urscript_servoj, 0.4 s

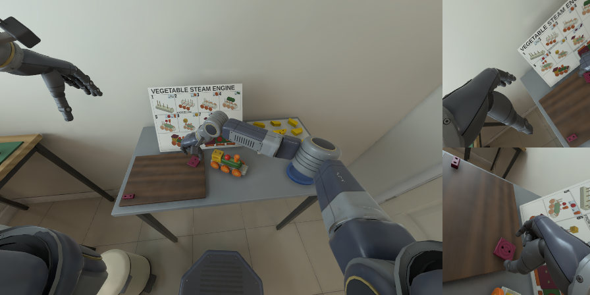R joints 3 74 -82 69 75 -55 -5, 513 143 63, 0 0 -100, 37 93 0, 39, tips 15 9 125, 14 83 125, 6 43 74, -10 40 66, -21 39 60. L joints 74 95 -43 91 84 -102 16, 452 386 358, 0 0 -100, -100 0 0, 96, tips 15 12 123, 21 -106 124, 4 -106 125, -13 -107 122, -28 -104 102. Torso joints 579. Base. Camera 112 5 578, 66 2 -75, 3 -100 0
servoj([0.0594, 1.2996, -1.4301, 1.2017, 1.3128, -0.9556, -0.0852]) # right
rq_move(152) # right
set_thumb([0.015, 0.009, 0.125]) # right
set_index([0.014, 0.083, 0.125]) # right
set_middle([0.006, 0.043, 0.074]) # right
set_ring([-0.010, 0.040, 0.066]) # right
set_little([-0.021, 0.039, 0.060]) # right
servoj([1.2832, 1.6567, -0.7498, 1.5956, 1.4716, -1.7741, 0.2865]) # left
rq_move(0) # left
set_thumb([0.015, 0.012, 0.123]) # left
set_index([0.021, -0.106, 0.124]) # left
set_middle([0.004, -0.106, 0.125]) # left
set_ring([-0.013, -0.107, 0.122]) # left
set_little([-0.028, -0.104, 0.102]) # left
set_torso([0.579])
set_base([0.000, 0.000, 0.0000])

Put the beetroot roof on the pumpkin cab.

servoj([0.0560, 1.2789, -1.4359, 1.1895, 1.3024, -0.9410, -0.0949]) # right
rq_move(167) # right
set_thumb([0.015, 0.013, 0.125]) # right
set_index([0.015, 0.078, 0.125]) # right
set_middle([0.006, 0.044, 0.074]) # right
set_ring([-0.010, 0.041, 0.066]) # right
set_base([0.000, 0.000, 0.0001])
